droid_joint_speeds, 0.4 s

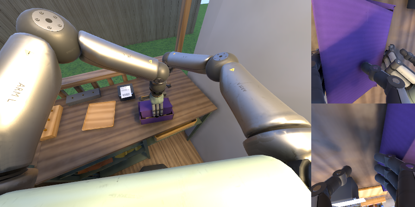R joints 90 12 -117 51 -53 40 -43, 651 -52 64, -13 43 -89, -99 -7 11, 43, tips 0 -31 145, 23 29 147, 0 29 147, -23 30 146. L joints 111 -5 -121 94 -59 3 13, 530 -59 119, 26 1 -97, 96 8 26, 63, tips 0 5 142, 23 -75 146, 0 -75 146, -23 -76 146. Torso joints 761. Base. Head -7 53. Camera 130 -10 657, 59 -7 -80, -12 -99 0

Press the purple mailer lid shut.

[0.00, 0.00, 0.00, 0.00, 0.00, 0.00, 0.00, 0.66, 0.000, 0.000, 0.000, 0.000, 0.000, 0.000, 0.000, 0.000, 0.000, 0.000, 0.000, 0.000, -0.01, 0.00, 0.00, 0.01, 0.00, -0.02, 0.01, 0.62, 0.000, -0.015, -0.013, 0.000, 0.010, 0.006, 0.000, 0.013, 0.008, 0.000, 0.011, 0.003, 0.000, 0.000, 0.000, 0.000, 0.00, 0.00]
